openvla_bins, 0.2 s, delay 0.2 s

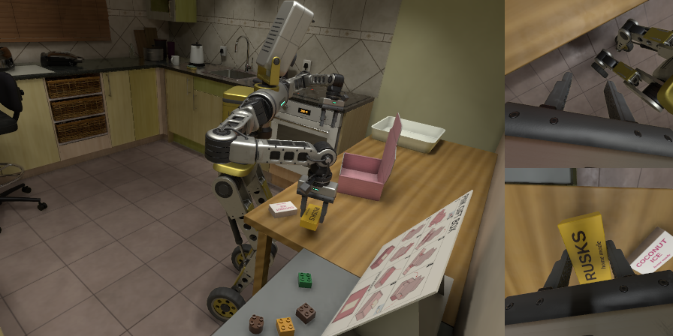R 187 148 984, -7 90 44, -91 -24 34, 50. L 362 -210 1530, -15 97 20, -96 -9 -27, 50. Base. Camera 611, 7 -90 -44

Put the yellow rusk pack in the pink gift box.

153 109 153 132 90 110 109 128 128 128 128 128 128 116 128 128 128
